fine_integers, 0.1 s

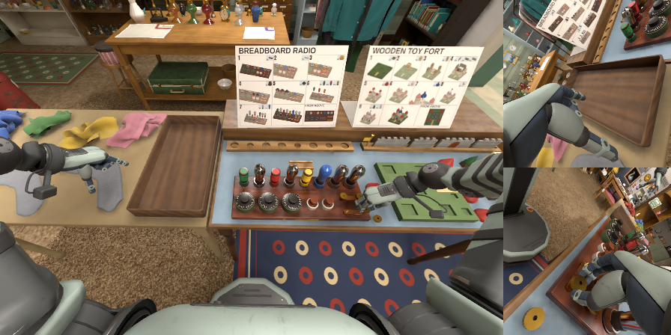R 394 -365 818, 0 0 -100, 0 100 0, 18, tips 13 24 104, 20 55 105, 5 54 105, -8 36 47. L 402 387 975, 0 0 -100, -86 50 0, 61, tips 12 11 103, 13 -89 104, 5 -36 62, -9 -34 55. Base. Camera 126 8 1397, 59 1 -80, 2 -100 1
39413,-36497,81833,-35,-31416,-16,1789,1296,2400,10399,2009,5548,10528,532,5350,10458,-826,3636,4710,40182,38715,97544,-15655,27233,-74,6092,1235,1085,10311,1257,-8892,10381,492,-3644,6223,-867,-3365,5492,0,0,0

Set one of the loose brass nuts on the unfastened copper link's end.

39409,-36543,81477,-52,-31420,-11,293,1372,3344,10181,1900,4829,10337,531,5133,10365,-825,3664,4716,40172,38723,97542,-15651,27226,-88,6134,1240,1083,10315,1260,-8978,10365,494,-3645,6234,-870,-3368,5459,-5,-4,-4
